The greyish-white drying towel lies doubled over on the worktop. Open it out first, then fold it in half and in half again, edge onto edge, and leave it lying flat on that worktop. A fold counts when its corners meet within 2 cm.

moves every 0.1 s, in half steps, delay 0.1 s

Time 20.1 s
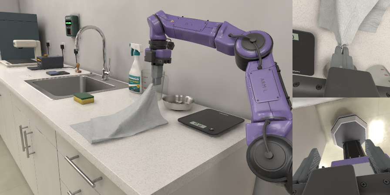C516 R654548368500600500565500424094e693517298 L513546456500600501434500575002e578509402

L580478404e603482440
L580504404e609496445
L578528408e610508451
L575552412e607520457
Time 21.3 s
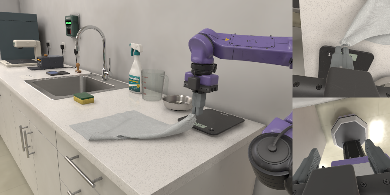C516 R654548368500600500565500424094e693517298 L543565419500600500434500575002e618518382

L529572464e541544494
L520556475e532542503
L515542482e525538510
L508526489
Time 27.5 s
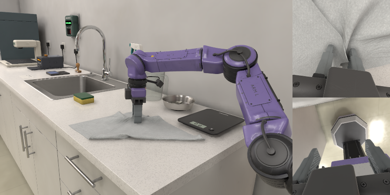C516 R654548368500600500565500424094e693517298 L492582449500600498483502599033e568521414

hold
hold
hold
L500498502
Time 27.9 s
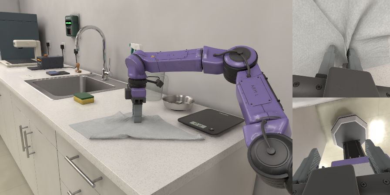C516 R654548368500600500565500424094e693517298 L492582449500600498483502599027e568522415

L499490504
L499482508502500500500
L499476510504500501500
L499478508
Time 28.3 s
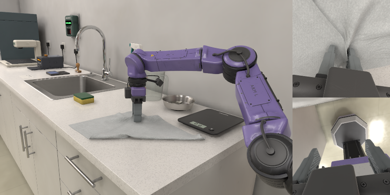C516 R654548369500600500566500424094e693517298 L492581450500600498483502599027e568522415

hold
hold
hold
hold
hold
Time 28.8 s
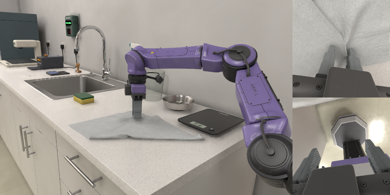C516 R654548368500600500566500424094e693517298 L492579451500600500483500599027e567521414

L500498500500500500473
hold
L500500500
hold
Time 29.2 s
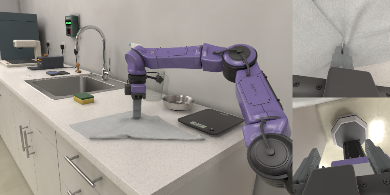C516 R654548368500600500566500424094e693517298 L492579451500600500483500599002e567521414

L500498498
L500490498
L500478498
L501464496
L501450492
L505436482e503480482
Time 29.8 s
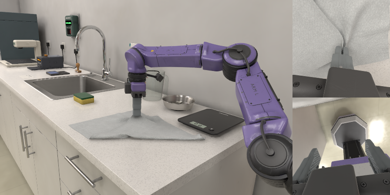C516 R654548368500600500565500424094e693517298 L492576451500600500483500599002e567520413

L506426473e505474478
L507426465e509474477
L507434465
L506456473
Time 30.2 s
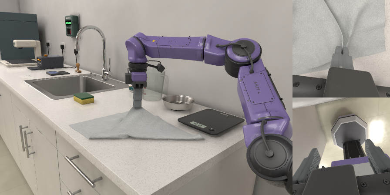C516 R654548368500600500565500424094e693517298 L493566447500600500483500599002e568516410

hold
hold
hold
hold
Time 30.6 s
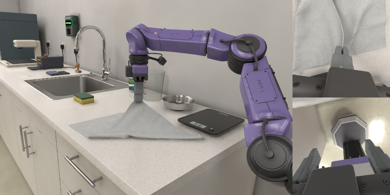C516 R654548368500600500566500424094e693517298 L493560444500600500483500599002e568514407

hold
L501480478500502500500
L501462454500504500500
L503444424500506500500
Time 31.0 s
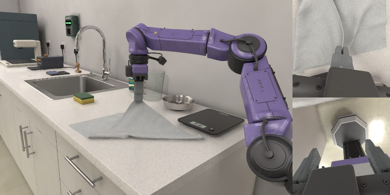C516 R654548369500600500565500424094e693517298 L493560443500600500483500599002e568513407

L504436402500506500500
L506438388500508500500e526468459
L505442381500508500500e526472461
L505452378498508500500
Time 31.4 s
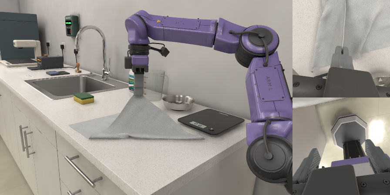C516 R654548368500600500565500424094e693517298 L494550428500600500487500599002e571508401

L506464374498508500500
L506486370498508500500
L506508370498508500500e523488481
L506534376498508500500e521498493
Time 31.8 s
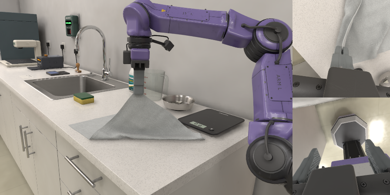C516 R654548368500600500565500424094e693517298 L494545407500600500492500600002e576504394

L505554381498508500500e516504502
L506570388500508500500e509506507
L505578392500508500500
L505584396500508500500
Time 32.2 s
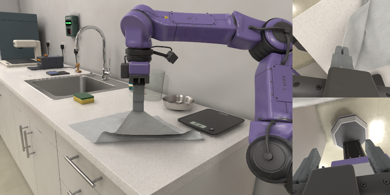C516 R654548368500600500565500424094e693517298 L494553391500600500495500600002e578504394

L504590402498508500500
L505596410498508500500e478508515
L503598420498508500500
L503590434498508502500
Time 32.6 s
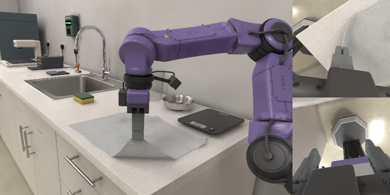C516 R654548368500600500566500424094e693517298 L495567376501600501500499600002e576504395

L503578448
L503560462498504502500
L502544474
L500528484500502500500
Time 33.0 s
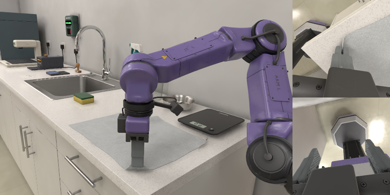C516 R654548368500600500565500424094e693517298 L495579368500600500503500600002e572505397

hold
L501506496
hold
hold
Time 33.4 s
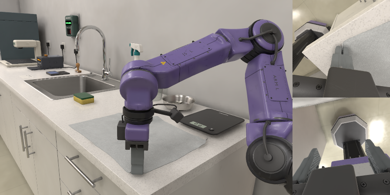C516 R654548368500600500565500424094e693517298 L495581366500600500503500600002e570505397

hold
L500500500500500500526
hold
hold
hold
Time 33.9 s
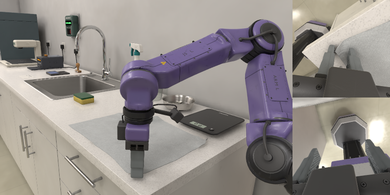C516 R654548368500600500566500424094e693517298 L495581366500600500503500600028e571505397

L500492498
L501480496
L499462496500506500500e507498497
L494444499500514500500
L484436516500526500500
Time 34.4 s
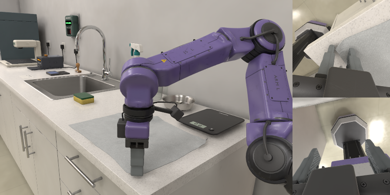C516 R654548368500600500565500424094e693517298 L495579366500600500504500600028e571505396

L466436538500536500500
L451444558500544500500
L442456570500548500500e470490484
L436468580500550500500e461494488
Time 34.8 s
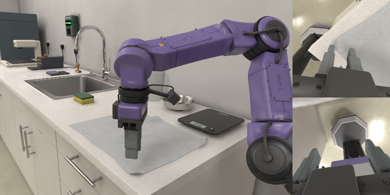C516 R654548368500600500566500424094e693517298 L491569370500600500520500598028e571503393

L434480584500550500500e452500493
L433490585500550500500e448502495
L433502585500550500500e442506498
L434514584502548500500e439510501
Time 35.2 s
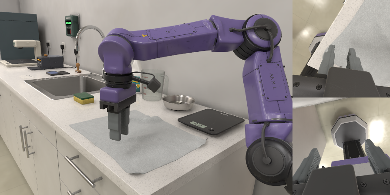C516 R654548368500600500566500424094e693517298 L482565383500600499545500589028e564502392

L436526582502548500500e438518509
L441532574502544500500e442528522
L451534564502540502500e453536534
L463528545500530502500e465532533
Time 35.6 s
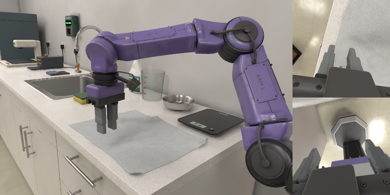C516 R654548368500600500566500424094e693517298 L472568396501600500566500575028e555505393

L478518525e481522523
L490508511e490510513
L498504502502502500500e497504506
L500500500
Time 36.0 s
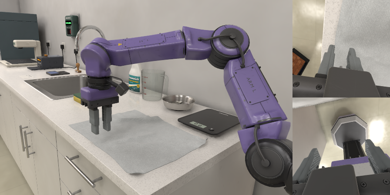C516 R654548369500600500565500424094e693517298 L467572401500600499575500566028e551509397

hold
hold
L498516498500500498500e494510511
L497532495503500496500e489520521
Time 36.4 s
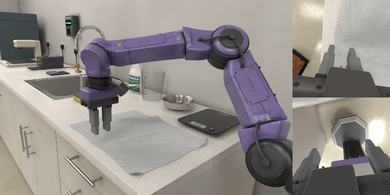C516 R654548368500600500566500424094e693517298 L467572401500600500575500566028e551509398

L495544495e485524522
L494546497505500497500e484526524
L496540497e489524523
L498534498502500498500e493524523
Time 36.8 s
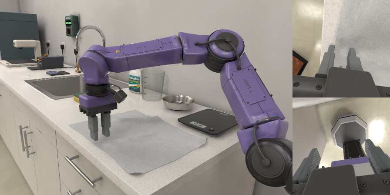C516 R654548368500600500565500424094e693517298 L466577401502600501575498566028e549512401

L500526498e495518518
L500520500
hold
L500506500
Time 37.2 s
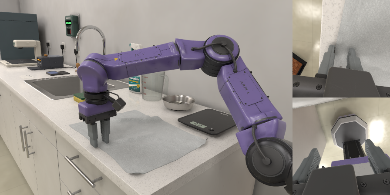C516 R654548368500600500565500424094e693517298 L466582401503600502575497566028e548515404

hold
hold
hold
L500502500500500500490
L500502500500500500490
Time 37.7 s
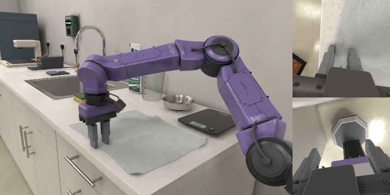C516 R654548368500600500565500424094e693517298 L466582401503600502575497566026e548515404

L500502500500500500491
L500502500500500500491
L500502500500500500495
hold
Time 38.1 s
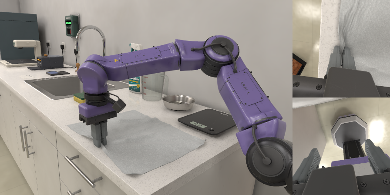C516 R654548368500600500565500424094e693517298 L466582401503600502575496566008e548515404

hold
hold
L502496500
L504484503
L509466507
